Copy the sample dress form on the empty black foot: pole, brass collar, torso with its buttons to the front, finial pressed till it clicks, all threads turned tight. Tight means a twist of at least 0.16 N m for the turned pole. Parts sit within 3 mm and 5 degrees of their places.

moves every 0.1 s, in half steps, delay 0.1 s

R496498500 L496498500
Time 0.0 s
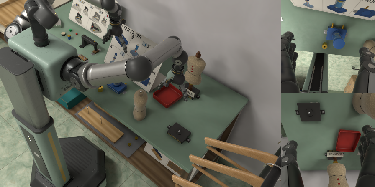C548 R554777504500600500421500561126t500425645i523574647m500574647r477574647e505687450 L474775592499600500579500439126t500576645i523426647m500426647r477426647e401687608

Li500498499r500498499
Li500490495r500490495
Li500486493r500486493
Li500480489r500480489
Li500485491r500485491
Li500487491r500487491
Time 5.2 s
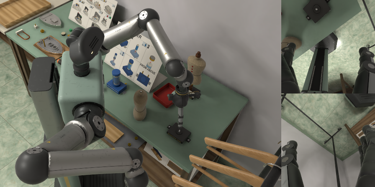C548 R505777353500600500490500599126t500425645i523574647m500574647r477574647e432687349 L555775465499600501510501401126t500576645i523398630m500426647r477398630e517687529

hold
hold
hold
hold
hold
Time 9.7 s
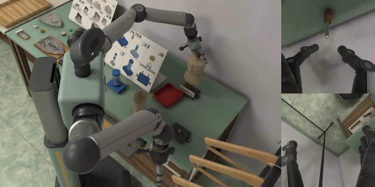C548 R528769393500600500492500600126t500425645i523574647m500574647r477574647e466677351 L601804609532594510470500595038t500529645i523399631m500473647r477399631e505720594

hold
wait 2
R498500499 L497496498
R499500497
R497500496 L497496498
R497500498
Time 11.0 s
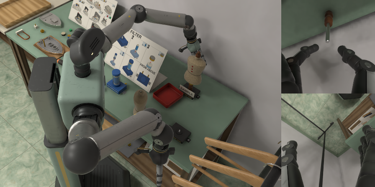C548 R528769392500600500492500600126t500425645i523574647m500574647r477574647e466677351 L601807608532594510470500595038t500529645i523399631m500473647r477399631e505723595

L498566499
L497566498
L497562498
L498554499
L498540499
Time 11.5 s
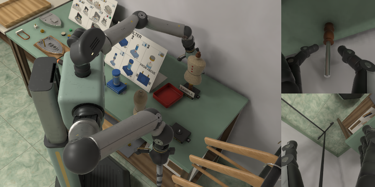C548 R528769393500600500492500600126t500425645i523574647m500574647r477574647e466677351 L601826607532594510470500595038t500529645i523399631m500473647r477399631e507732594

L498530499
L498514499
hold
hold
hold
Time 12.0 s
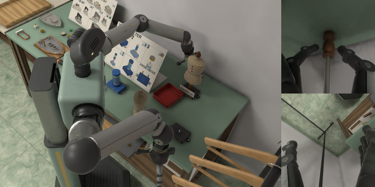C548 R528769393500600500492500600126t500425645i523574647m500574647r477574647e466677351 L601834607532594510470500595038t500529645i523399631m500473647r477399631e508736593

hold
Lt500497500i500498498m500503500r500498498
Lt500493500m500507500
Lt500490500m500510500
Lt500489500i500498498m500510500r500498498
Lt500493498i500499499m500510497r500499499
Lt500485494i500501501m500524489r500501501
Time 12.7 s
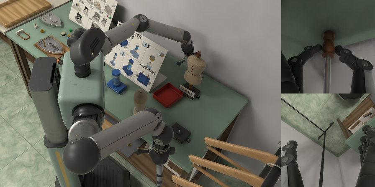C548 R528769393500600500492500600126t500425645i523574647m500574647r477574647e466677351 L601834607532594510470500595024t500522645i523400631m500480647r477400631e508736593

Lt500476488i500504503m500537478r500504503
Lt500475487i500506505m500538477r500506505
L498486499t500474487i500507505m500539477r500507505
L498466499i500507505r500507505
L497438501500502500500i500506504r500506504
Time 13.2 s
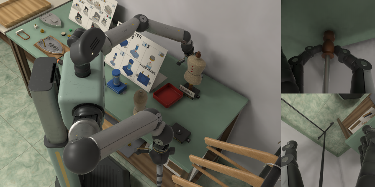C548 R528769393500600500492500600126t500425645i523574647m500574647r477574647e466677351 L601833607532594510470500595019t500519644i523406636m500483646r477406636e508735593

L496414500502506501500i500506504r500506504
L497390498502512501500e486444504
L497372498500514500500i500504502r500504502e489436499
L498362499500516500500e491434492
L497362498500518500500i500502501r500502501e496438486
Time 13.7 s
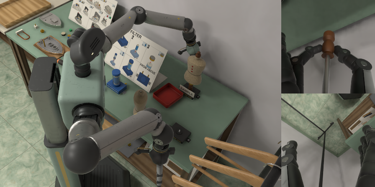C548 R528769393500600500492500600126t500425645i523574647m500574647r477574647e466677351 L601812607533594509476500597019t500519644i523413641m500483646r477413641e504723595

L498360499499518502500i500504502r500504502e499438477
L498362499499518502500
L491362495502518501500
L480364491502518501500i500503501r500503501
L454390483500516500500
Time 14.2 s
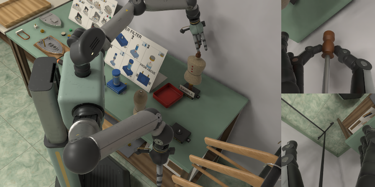C548 R528769393500600500492500600126t500425645i523574647m500574647r477574647e466677351 L601775607534594503492500600019t500519644i523418644m500483646r477418644e503706590

L419436473500516500500
L392474467500516500500i500502501r500502501e403492567
L381506458499516502500e394516571
L384532446499518502500e398528562
L399548427499518502500e418534548
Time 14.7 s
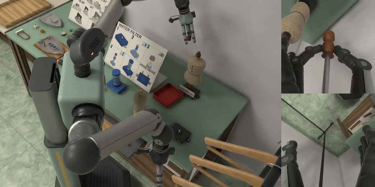C548 R527769393500600500492500600126t500425645i523574647m500574647r477574647e466677351 L579756599534594497509500600019t500519644i523422645m500483646r477422645e482701602

L417556407499518502500e444538535
L440560391499518502500e475532520
L463562383499518502500e502516505
L482562377499518502500e529504493
L493562374499518502500
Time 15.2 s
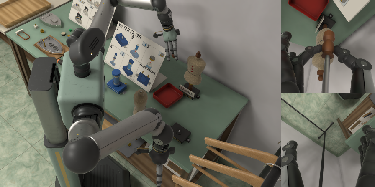C548 R528769393500600500492500600126t500425645i523574647m500574647r477574647e467677351 L560771575533594492526499597019t500519644i523422645m500483646r477422645e469709610

L503560373497518501500
L508560371497518501500
L513558372498518499500e587486451
L514558373498518499500e590486443
L513558372498520499500e595494434
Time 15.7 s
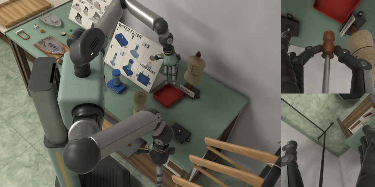C548 R528769393500600500492500600126t500425645i523574647m500574647r477574647e467677351 L561787541531594487541499591019t500519644i523422645m500483646r477422645e487706602

L513558372498518499500e596504428
L514560373497518501500e594510418
L511558378497518501500e587518414
L511552387498518499500e576522419
L508548399498518499500e564526423
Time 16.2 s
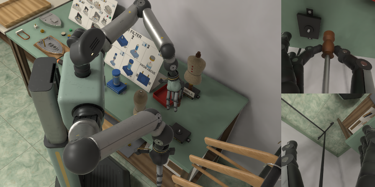C548 R528769392500600500492500600126t500425645i523574647m500574647r477574647e466677351 L565803508527595482556500583019t500519644i523422645m500483646r477422645e511706581

L507548414498518499500e552530433
L506546432498518499500e539532446
L504546456498518499500e529532461
L501544473498516499500
L500536488498514499500
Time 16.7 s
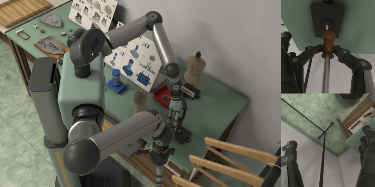C548 R528769392500600500492500600126t500425645i523574647m500574647r477574647e466677351 L567816486524594477569500572019t500519644i523422645m500483646r477422645e524713565

L499526497498510499500
L497512501
hold
hold
hold
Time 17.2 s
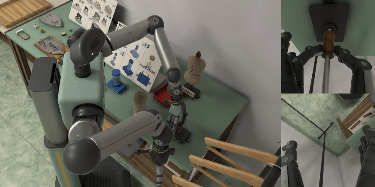C548 R528769392500600500492500600126t500425645i523574647m500574647r477574647e466677351 L567822485522594475574500567019t500519644i523422645m500483646r477422645e526717563

hold
L498498503
L499498506
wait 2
L497498501
L498502499499500502500
L501506498498500503500
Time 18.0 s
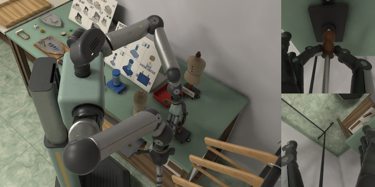C548 R528769392500600500492500600126t500425645i523574647m500574647r477574647e466677351 L567822485522594475574500567019t500519644i523422645m500483646r477422645e526717564

L503508499496500503500
L500508500
L499508502
L497508501
L497510501
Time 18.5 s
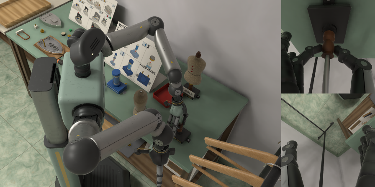C548 R528769392500600500492500600126t500425645i523574647m500574647r477574647e466677351 L568825485521594473574503567019t500519644i523422645m500483646r477422645e526720564

L497510501
L499508502
hold
L497498501
hold
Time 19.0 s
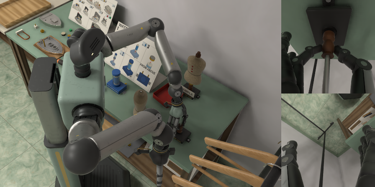C548 R528769392500600500492500600126t500425645i523574647m500574647r477574647e466677351 L568827485521594473574503567019t500519644i523422645m500483646r477422645e527721564

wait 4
Lt500479491m500533483
Lt500492497m500514495
Lt500501500m500500501
Lm500499500
hold
Lt500500499m500500499
Lt500502500m500498500
Lt500507500i500493496m500493500r500493496
Lt500510501i500486492m500491500r500486492
Lt500508501i500481488m500493500r500481488
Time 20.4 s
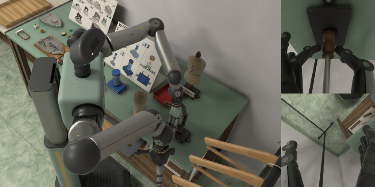C548 R528769392500600500492500600126t500425645i523574647m500574647r477574647e466677351 L568827484521594473574503567031t500525644i523419644m500477646r477419644e527721564

Lt500503500i500484490r500484490
Li500488492r500488492
L499498502502500501500i500494495r500494495
L500494500514500512500i500497497r500497497
L502492497528500523500i500497497r500497497
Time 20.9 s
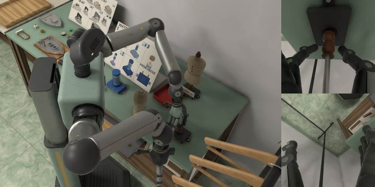C548 R528769392500600500492500600126t500425645i523574647m500574647r477574647e466677351 L568827485519595475574503567040t500530644i523400632m500472646r477400632e527721563

L502496492537500528500
L502502492537500528500
L500500496524500518500
L497498501
Li500496496r500496496
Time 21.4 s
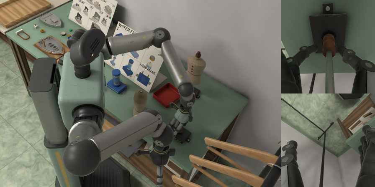C548 R528769392500600500492500600126t500425645i523574647m500574647r477574647e466677351 L568827483499600501574500567040t500530644i523400632m500472646r477400632e532718539

L497498505500500500500
hold
hold
hold
hold
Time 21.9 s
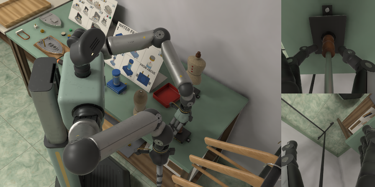C548 R528769392500600500492500600126t500425645i523574647m500574647r477574647e466677351 L568827484499600501574500567040t500530644i523400632m500472646r477400632e532718538

L496498503500498500500t500498500i500497497m500503500r500497497
L496498503500494500500t500496500m500504500
L497498501500486500500m500504500
L499498502498474499500t500500501i500497497m500501500r500497497
L499500502498450499500t500494499i500498498m500510498r500498498
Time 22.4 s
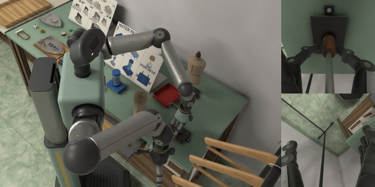C548 R528769392500600500492500600126t500425645i523574647m500574647r477574647e466677351 L568827484499600501571500571034t500527644i523401632m500475646r477400632e532718538

L496500503500426500500t500500501i500497497m500501500r500497497e503520506
L496500503500410500500t500497499m500504499
L498498503500402500500t500500501i500497498m500497501r500497498
L498500503500398500500
L497500501501398498500i500496496r500496496e503522504
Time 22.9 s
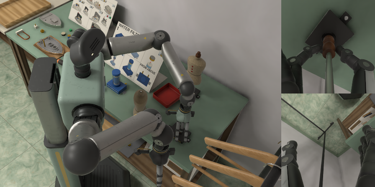C548 R528769392500600500492500600126t500425645i523574647m500574647r477574647e466677351 L568827484499600500499500600028t500525645i523400632m500479646r477400632e533724542

L496500503501396498500e501504498
L496498503500398500500i500498498r500498498e501504498
L499498502500398500500e500500500
L499500502500402500500e500500500
L497498501500440500500
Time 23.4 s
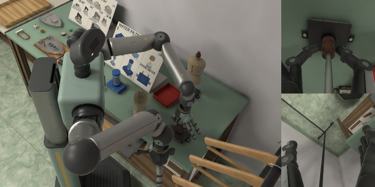C548 R528769392500600500492500600126t500425645i523574647m500574647r477574647e466677351 L568827484500600500417499556030t500525645i523397629m500477646r477397629e533727543

L497498501500480500500
hold
hold
L498498503t500497499m500501500
L499498506500504500500t500494499m500504500
L499498506500506500500
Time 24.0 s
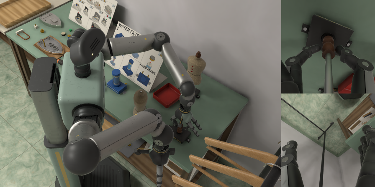C548 R528769392500600500492500600126t500425645i523574647m500574647r477574647e466677351 L568827484499600501409499542029t500524645i523397629m500478646r477397629e533727543

L498500503500508500500t500496500m500504500
L497500501498516499500t500494498i500502502m500509497r500502502
L497498501498528499500t500486495i500505505m500522491r500505505
L497498501500554500500t500480491i500506505m500530485r500506505
L497498501500582500500t500482492i500506505m500527487r500506505
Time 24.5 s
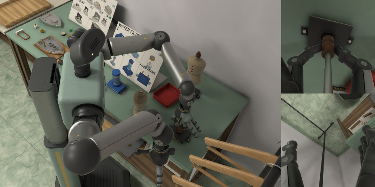C548 R528769392500600500492500600126t500425645i523574647m500574647r477574647e466677351 L568827485500600500418500558020t500520644i523400631m500482646r477400631e533726543

L497498501500600500500t500482493i500506505m500526488r500506505e497472485
L497498501501612498500t500483494i500506505m500525489r500506505
L497498501501616498500i500507505r500507505
L497498501500616500500t500484494e495466481
L497498501500618500500m500523490
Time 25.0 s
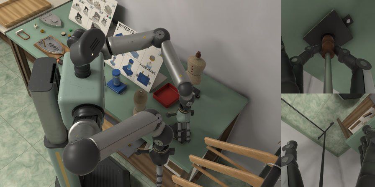C548 R528769392500600500492500600126t500425645i523574647m500574647r477574647e466677351 L568827484500600500502500600020t500519644i523409639m500482646r477409639e532719540

L497498501500618500500t500485494i500503502m500522491r500503502
L496498503500616500500i500504502r500504502
L496498503500618500500t500486494i500503502m500521491e491468475
L496498503500616500500t500486495i500502501
L496498503500612500500i500503501m500521492r500504502e495482481
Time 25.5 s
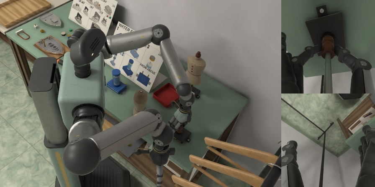C548 R528769392500600500492500600126t500425645i523574647m500574647r477574647e466677351 L568827484500600500585500553020t500519644i523414642m500482646r477415642e530710534

L496498503500610500500i500501501r500504502e500498496
L498498503499610497500i500502501m500520492r500504502e501500498
L498498503498610499500e501502498
L498498503500612500500t500487495i500499499m500518493r500503501e501504498
L499498502501610498500t500488495i500501500e500502496
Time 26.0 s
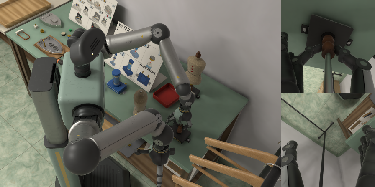C548 R528769392500600500492500600126t500425645i523574647m500574647r477574647e466677351 L568827484499600499583500445020t500520645i523417643m500482646r477419644e530708532

L499498502501610498500r500503501e500500496
L498498503500610500500i500503501e502504501
L499498502500612500500i500503501e501504498
L499498502498612499500t500487495i500503501e501502498
L499498502498612499500e501502498
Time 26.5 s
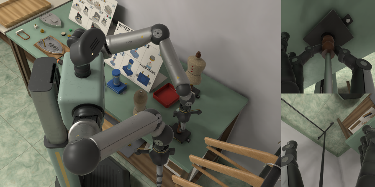C548 R528769392500600500492500600126t500425645i523574647m500574647r477574647e466677351 L568827484499600500495500400020t500520644i523420644m500482646r477422645e530708532

L499498502500612500500t500486495i500502501m500519492e501504498
L499498502501614498500
L499498502500596500500
L499498502500550500500
hold
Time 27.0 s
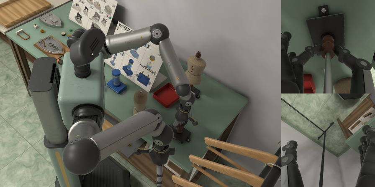C548 R528769392500600500492500600126t500425645i523574647m500574647r477574647e466677351 L568827485499600500419499442020t500520644i523422645m500482646r477422645e529706530

hold
L497498501498498499500t500489496m500516494
L497498501498494499500t500496499m500506498
L499498502500486500500t500501500m500499500
L499498502500472500500e507518513
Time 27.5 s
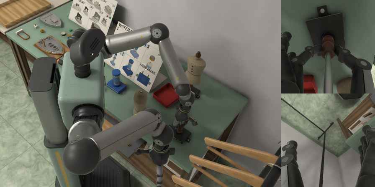C548 R528769392500600500492500600126t500425645i523574647m500574647r477574647e466677351 L568827485499600500417500444021t500520645i523422645m500481646r477422645e529705530

L499498502500446500500t500501500e513538530
L498500503500422500500m500499500
L498500503500404500500t500502500m500498500
L497498501500394500500
L497498501500388500500t500502500
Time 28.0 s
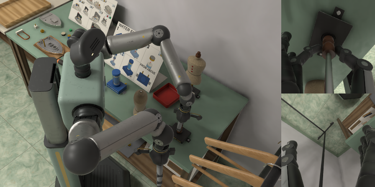C548 R528769392500600500492500600126t500425645i523574647m500574647r477574647e466677351 L568827485500600500469500405026t500523645i523422645m500479646r477422645e531713536

L497498501500388500500i500498499r500498499
L499498502498388499500i500487493m500499500r500488494
L499498502500390500500i500483491r500486492
L498500503500390500500i500484490r500486492e504526509
L497500501500388500500i500488491r500487491e503518504
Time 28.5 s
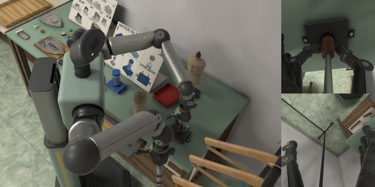C548 R528769392500600500492500600126t500425645i523574647m500574647r477574647e466677351 L568827485500600500567500426029t500524645i523408638m500477646r477411639e533722542

L497498501499388502500i500493494r500489492
L497498501499388502500i500491492r500492494
L498498503500386500500t500501500i500492493e503520504
L497500501500388500500e501500494
L497498501500390500500r500499499e501502494
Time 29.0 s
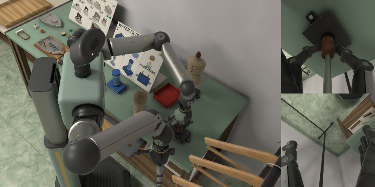C548 R528769392500600500492500600126t500425645i523574647m500574647r477574647e466677351 L568827485500600500598500521030t500525645i523400631m500477646r477398630e533727544

L497498501500388500500e500498496
L499498502499388502500e500500500
L497498501497388501500e500498496
L497498501500388500500e500498500
L499498502500388500500e501502494
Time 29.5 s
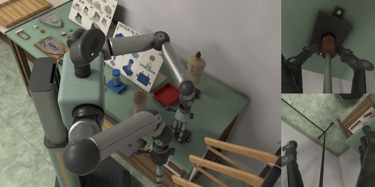C548 R528769392500600500492500600126t500425645i523574647m500574647r477574647e466677351 L568827484500600499530501595030t500525645i523398630m500477646r477399630e533727544

L497500501499388502500e501504498
L497500501499388502500e501506498
L499498502500388500500e500498496
L498498503500396500500e500500500
L496496503500434500500
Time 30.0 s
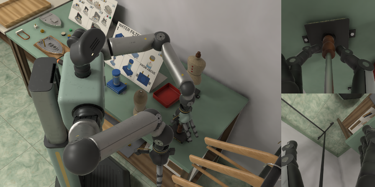C548 R528769392500600500492500600126t500425645i523574647m500574647r477574647e466677351 L568827484500600500433500574030t500525645i523398630m500477646r477399630e533727543

hold
hold
hold
L499498502498502499500t500496500i500499499m500503500
L499498502498504499500t500495500m500505500
L499498502500506500500t500495500
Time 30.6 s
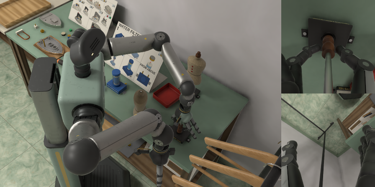C548 R528769392500600500492500600126t500425645i523574647m500574647r477574647e466677351 L568827484500600500420500560030t500525645i523398630m500477646r477399630e533727544

L497498501500508500500t500496499i500499499m500505499r500499499
L497498501500516500500t500489496i500501501m500516494r500501501
L499500502500528500500t500482492i500504503m500527487r500505504
L499498502500552500500i500507505r500507506
L497498501501578498500t500483493i500507505m500524489r500507506e498474487
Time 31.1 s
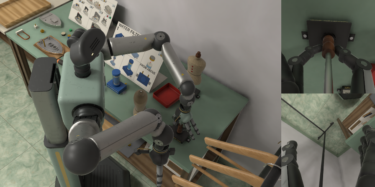C548 R528769392500600500492500600126t500425645i523574647m500574647r477574647e466677351 L568827484499600500429500570020t500520644i523401632m500483646r477401632e533727543

L497498501501596498500t500483494i500507505m500523490r500506505
L499498502500606500500t500484494i500507504r500506504
L499498502500612500500i500507504e495468484
L499498502500612500500i500507504r500502502
L499498502501612498500i500507504r500504502
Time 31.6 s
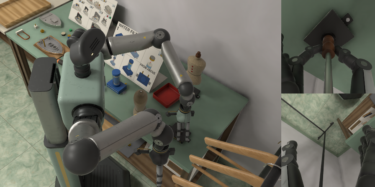C548 R528769392500600500492500600126t500425645i523574647m500574647r477574647e466677351 L568827484500600500509500600020t500520644i523412640m500483646r477411640e532719540

L499498502499612497500i500507504m500522490r500503502
L498498503500612500500i500506503m500522491r500501500
L498498503500612500500e497484485
L499498502501610498500t500485495e500498496
L499498502501612498500e502506501
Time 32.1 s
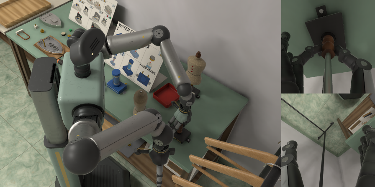C548 R528769392500600500492500600126t500425645i523574647m500574647r477574647e466677351 L568827484499600500586500551020t500520644i523421644m500482646r477416643e531712536

L499498502500610500500
L499498502500610500500t500487495i500501500m500521492e499500497
L499498502499614497500m500520492e501504503
L498498503499612497500t500488496m500519493e501502503
L498498503501610498500t500489496m500518493e501502498
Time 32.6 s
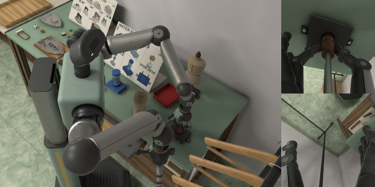C548 R528769392500600500492500600126t500425645i523574647m500574647r477574647e466677351 L568827484500600500582500442020t500520645i523423645m500482646r477417644e531713536

L499498502501612498500m500517493e502506497
L499500502500612500500t500489496m500517494e501504503
L499498502500612500500m500516494e500500500
L499498502500612500500t500490496e501502498
L499500502501612498500
